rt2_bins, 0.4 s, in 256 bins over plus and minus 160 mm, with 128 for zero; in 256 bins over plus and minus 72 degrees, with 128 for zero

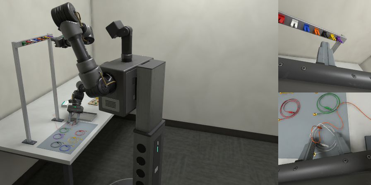R 532 -27 739, -25 63 -74, 93 38 0, 48. L 512 109 1375, 99 -10 -5, -9 -97 24, 0. Base. Camera -708 1257 1659, 44 -82 -37, -88 -48 2

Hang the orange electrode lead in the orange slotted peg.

0 128 128 128 128 128 128 143 128 128 102 128 128 128 213 128 128 128
